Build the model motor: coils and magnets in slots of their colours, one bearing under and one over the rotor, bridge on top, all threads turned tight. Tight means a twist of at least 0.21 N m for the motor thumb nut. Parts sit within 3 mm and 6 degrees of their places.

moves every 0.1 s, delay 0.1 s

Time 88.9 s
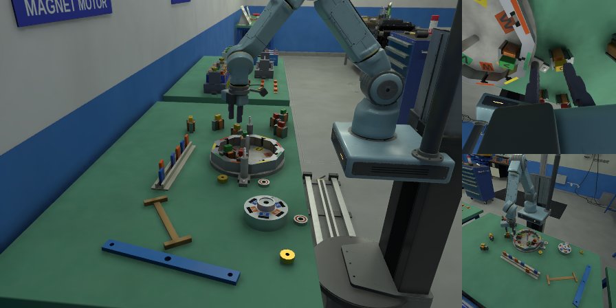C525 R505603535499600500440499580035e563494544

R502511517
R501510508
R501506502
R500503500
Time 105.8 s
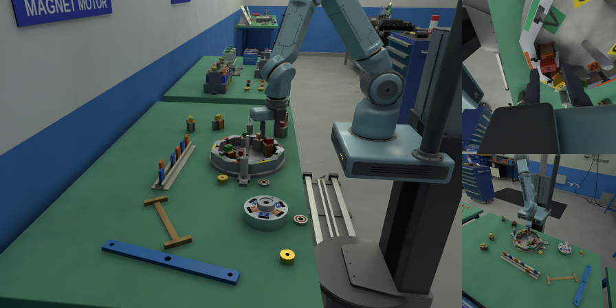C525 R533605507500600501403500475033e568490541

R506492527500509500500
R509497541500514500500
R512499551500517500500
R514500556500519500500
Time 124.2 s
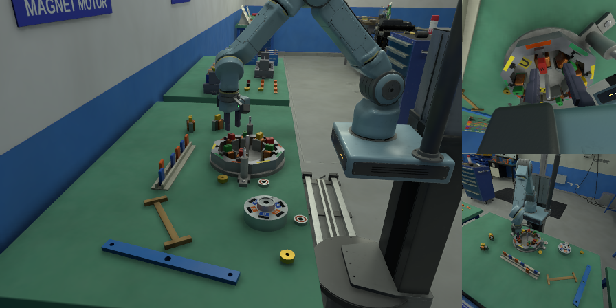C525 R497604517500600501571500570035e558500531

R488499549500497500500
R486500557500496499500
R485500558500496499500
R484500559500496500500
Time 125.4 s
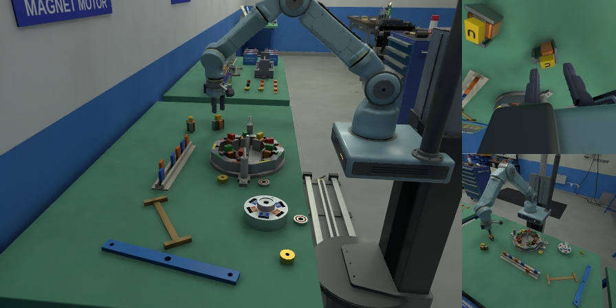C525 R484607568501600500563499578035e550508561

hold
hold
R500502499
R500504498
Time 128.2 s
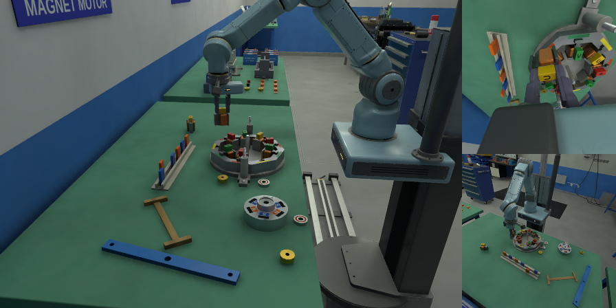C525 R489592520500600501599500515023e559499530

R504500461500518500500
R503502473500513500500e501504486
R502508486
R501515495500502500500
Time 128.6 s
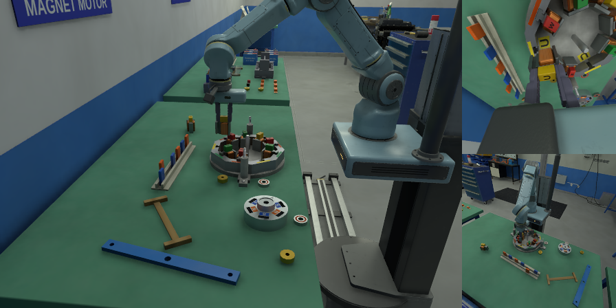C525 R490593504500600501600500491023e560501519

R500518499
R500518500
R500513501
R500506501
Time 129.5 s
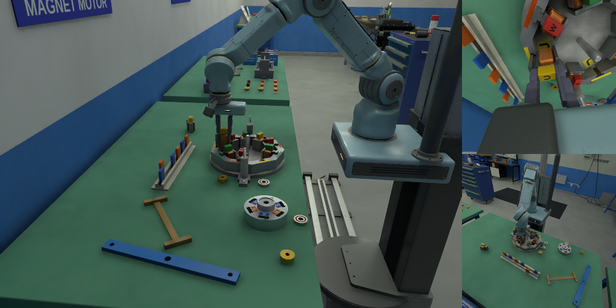C525 R491602504500600501600500490023e557504517

R501503499499500500500
R501504499
R500505501
R500505500
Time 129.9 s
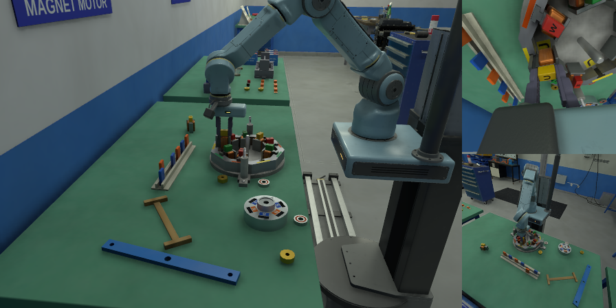C525 R491604504500600500600500490023e556505518

R500505500
R501505500
R501506500
R500507500
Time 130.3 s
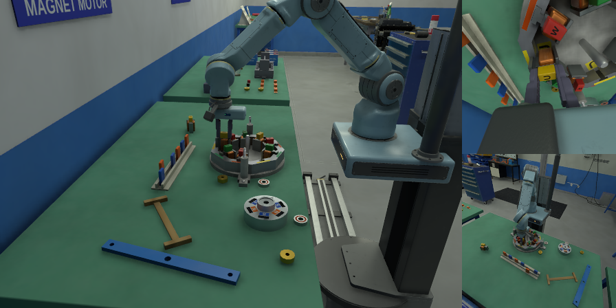C525 R491606504499600500600501490023e556506518

R500507500
R500506500
R501506500
R500506500
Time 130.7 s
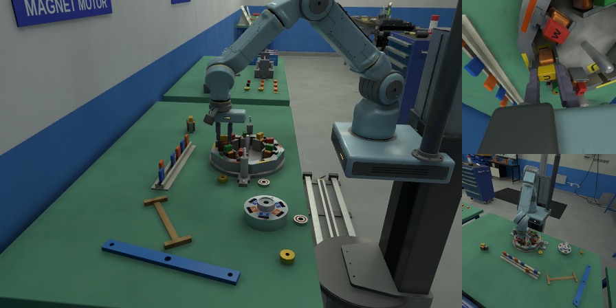C525 R491608504500600500600500490023e555507517

R500506500
R500506500
R500506500
R500505500
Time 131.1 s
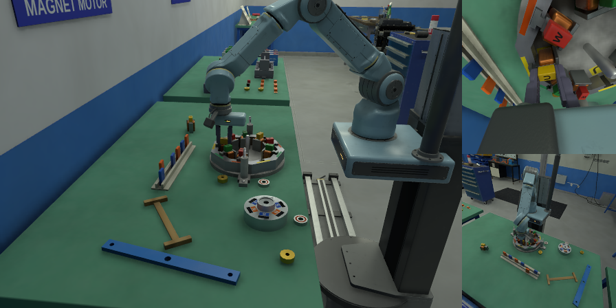C525 R491611504500600500600500490023e554508517

hold
hold
R500502500500500500510
R500501500
R499497500
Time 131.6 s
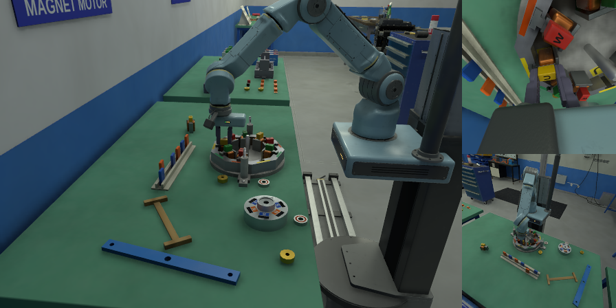C525 R491611504500600500600500490023e553509517

R498490500
R498483501
R498480502500500500492
R496485508500499500500
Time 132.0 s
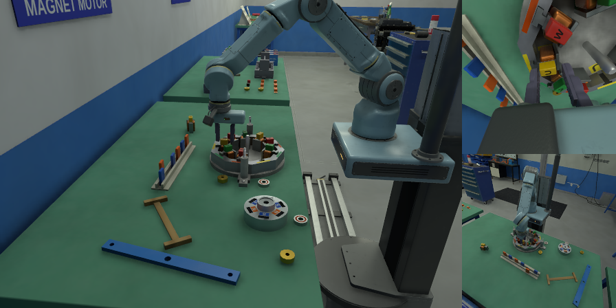C525 R490608504500600500600500490033e554507517

R492493516500498500500
R485498530500497500500
R479500542500495500500
R474500549500494500500
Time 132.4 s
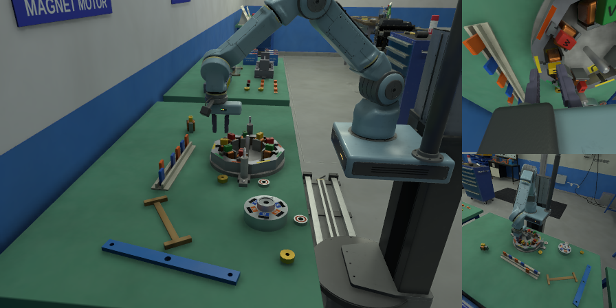C525 R486603511500600500600500493025e554506522

R472501552500494500500
R471500553500495500500
R471500552501495500500
R471500552501494500500
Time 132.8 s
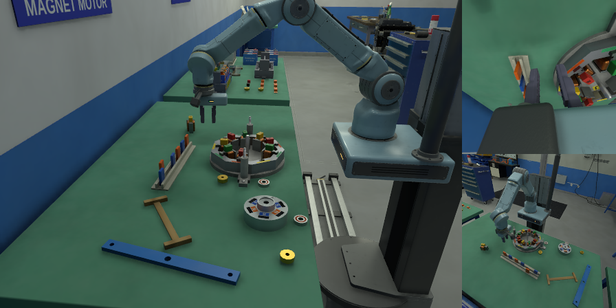C525 R475603534500600500600500502025e546512535

R472501552500494500500
R474501547500495501500
R478502539500496501500
R485506527500497500500
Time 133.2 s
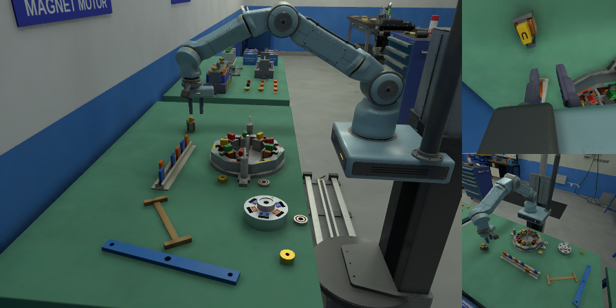C525 R464603554501600500600499509025e539523547

R491510517500498500500
R495510507
R498507502
hold
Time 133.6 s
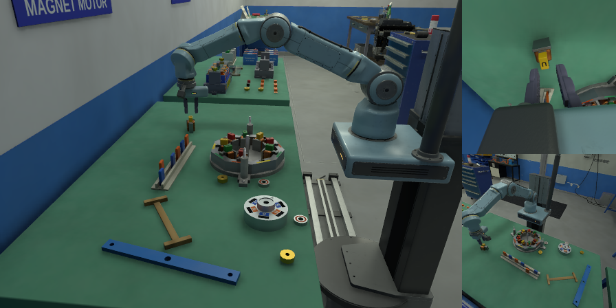C525 R458607565501600500599499514025e535531552

hold
hold
R500502500
R500504500
R500508500
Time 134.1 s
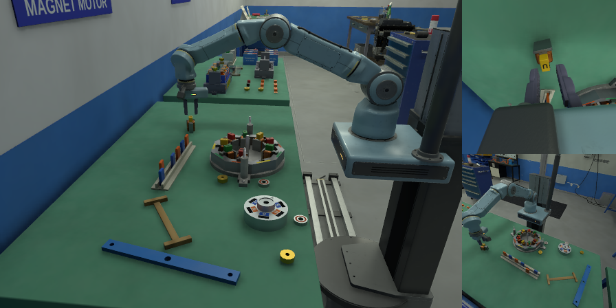C525 R458608565500600500599500513025e535531552

R500511500
R501512500
R502511500
R501507500
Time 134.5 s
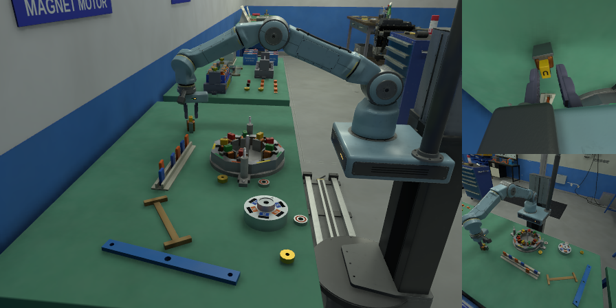C525 R458612565500600500599500513025e534533553

R501503500501500500475
hold
R500500500
hold
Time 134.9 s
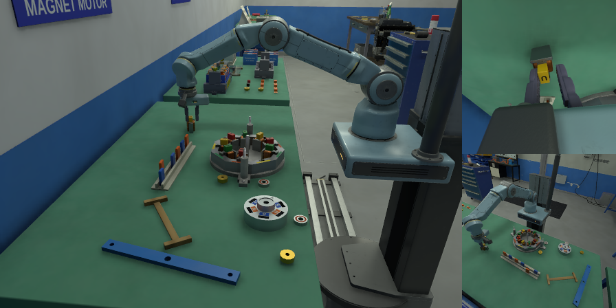C525 R459614565500600501599500513025e534533552

R500500500
hold
hold
hold
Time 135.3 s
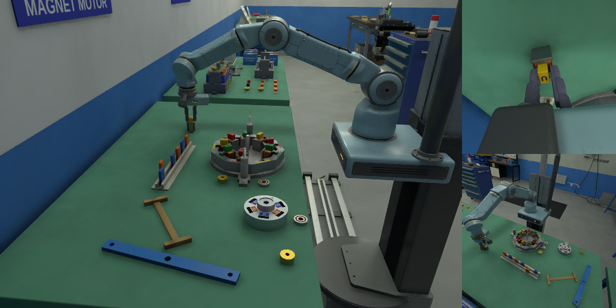C525 R459614565500600501599500513014e534533552

hold
hold
hold
R501497499
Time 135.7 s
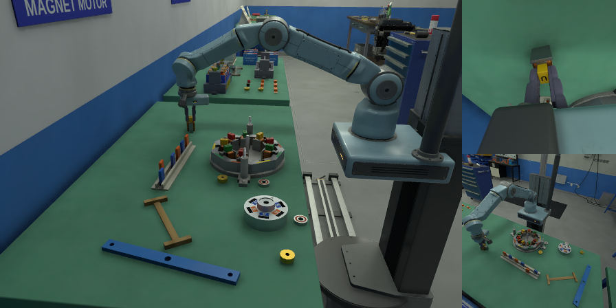C525 R459614565500600501599500513013e534533552

R502492496
R508480488500499500500e509480497
R516469478500497500500
R525458467500496500500
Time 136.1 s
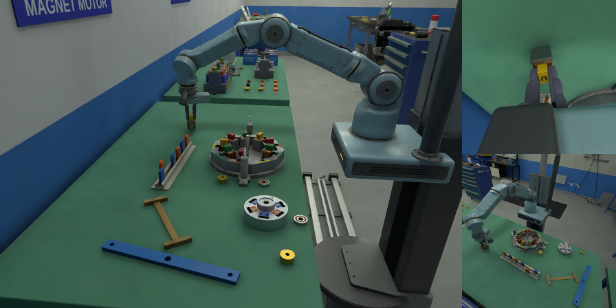C525 R460611562500600501599499514013e536529551

R532454458500496500500
R536457453500495500500
R537465451500495499500
R536478452500495499500
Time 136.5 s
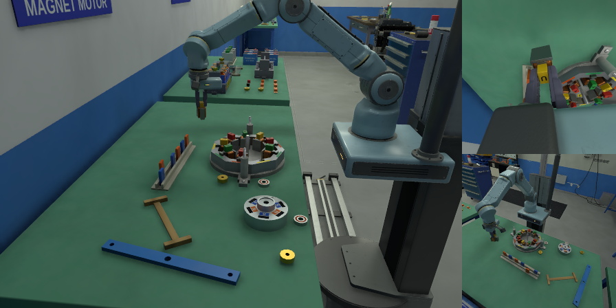C525 R473592545499600501598500521013e549508542

R537488451500495500500
R537495452500495500500
R537498452500495499500
R537499451500495499500
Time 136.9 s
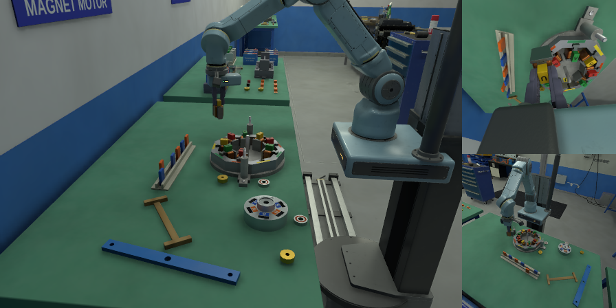C525 R489586523499600501596500528013e561496532

R536499452500495500500
R536500451499495500500
R535501453499495499500
R532507457500496499500
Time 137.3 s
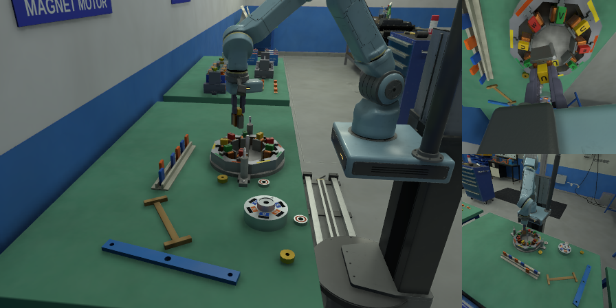C525 R505586502499600501594500535013e571491524

R527514464500496500500
R519522475
R512527485500499500500
R506525493
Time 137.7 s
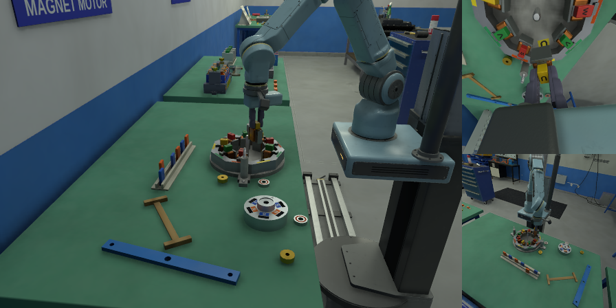C525 R516592486500600501591500541013e574491516

R502519497
R500511500
R500505500
hold
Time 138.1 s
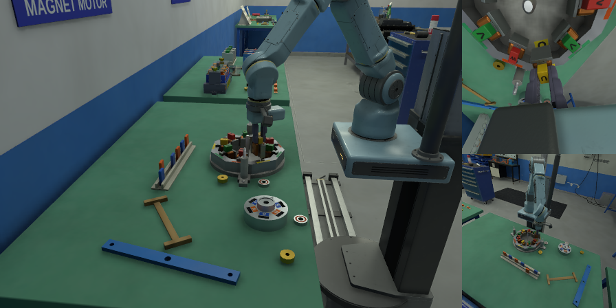C525 R518602484500600501591500541013e571494513

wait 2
R500500501
R500501501
R500503500501499500500
R500504500
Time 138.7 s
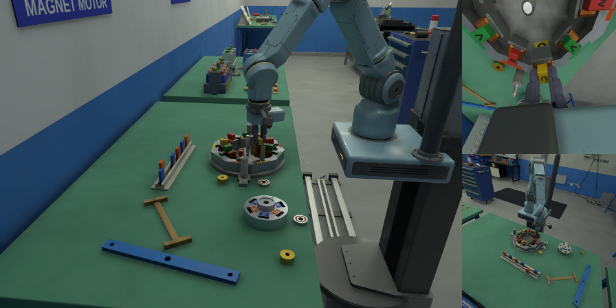C525 R518602484500600500591500541013e570495513

R500504500500500500500
R500505501
R500505500
R500505500
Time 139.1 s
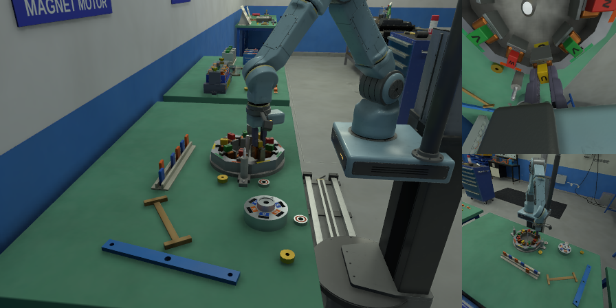C525 R518604484500600501591500541013e569496512

R500506500
R500507500
R500506500e496503501
R500506500
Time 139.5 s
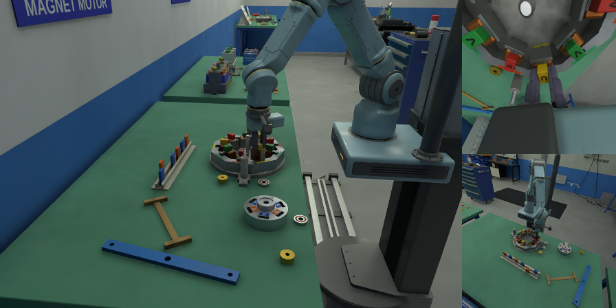C525 R518607484500600501591500541013e568497511

R500506501
R500506500
R500506500
R500506500
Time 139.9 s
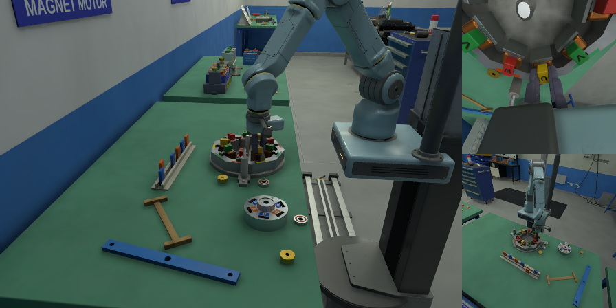C525 R518609484500600501591500541013e566498511

R500506500
hold
hold
R500499500
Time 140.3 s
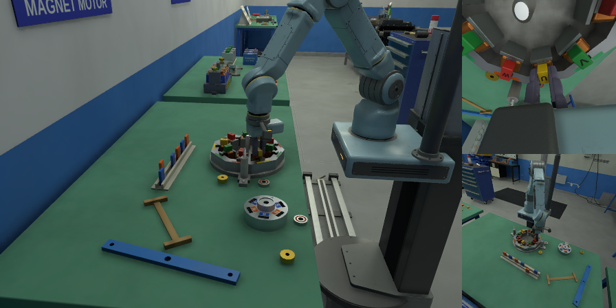C525 R518611484500600501591500541013e566499511

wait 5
R500500500500500500510
hold
hold
hold
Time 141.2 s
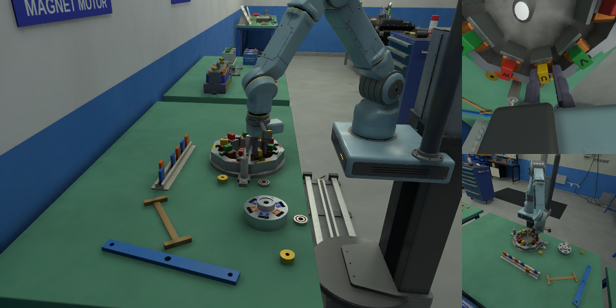C525 R518611484500600501591500541024e566499511

R501499500
R501496500
R500489501
R500478501
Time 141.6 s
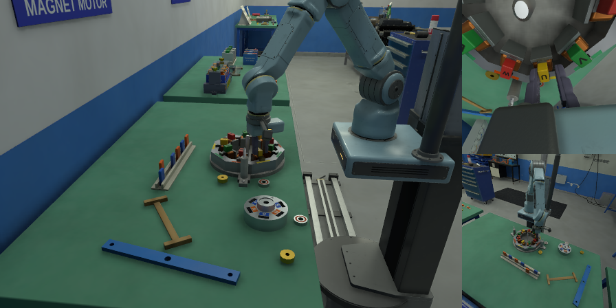C525 R518611484500600501591500541023e566499511

R500470500
R500464499
R500467500
R500474500
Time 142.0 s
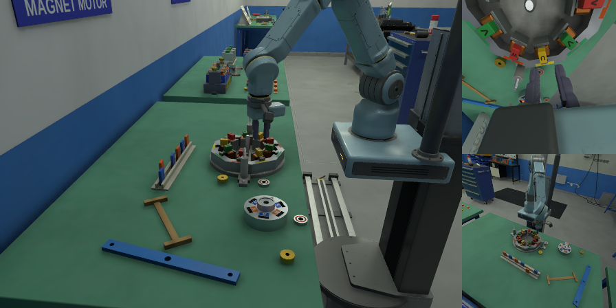C525 R518596484499600501591500541023e572493514

R500485500
R499494500
hold
hold
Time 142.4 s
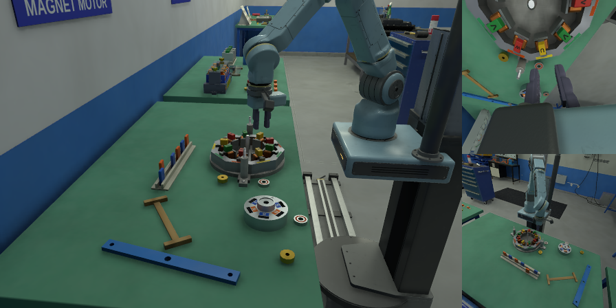C525 R518591484500600501591500541023e575490516

hold
B500503500
B500510500
B500521500
B500533500
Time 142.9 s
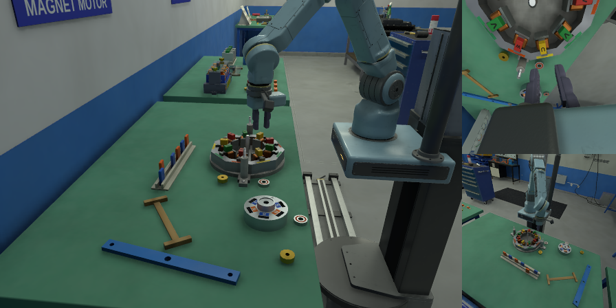C525 R517591482500600501591500541023e575490514

B500543500
B500551500
B500557501
B500561501
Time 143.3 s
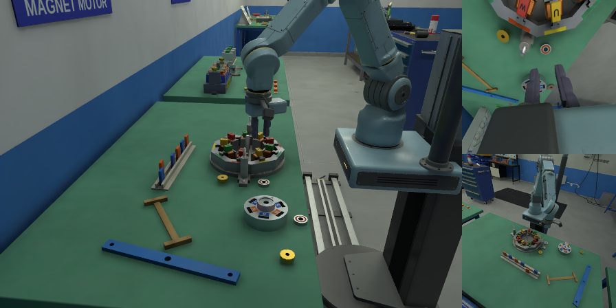C525 R516591468500600501591500541023e573490496

B500563500
B500562500
B500561500
B500555501
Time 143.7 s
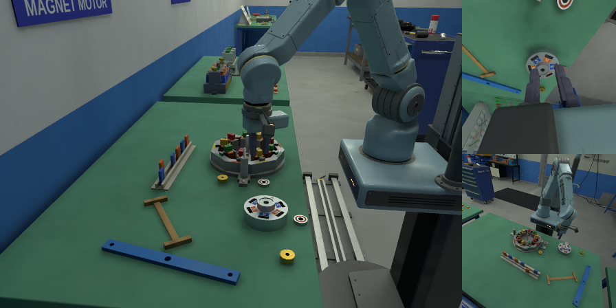C525 R513591437500600501591500541023e570490469

B500549501
B500541500
B500533500
B500522500
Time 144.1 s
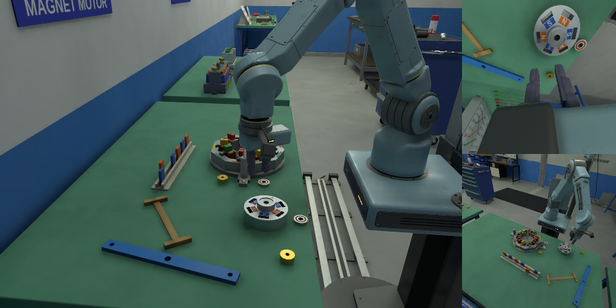C525 R511591414500600501591500542023e568490446

B500511500
hold
hold
hold
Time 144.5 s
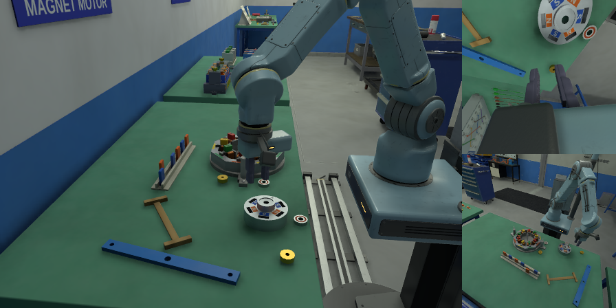C525 R510591408500600501591500542023e568490440

hold
R500500500500500500496
R499500503
R496500507500501500500
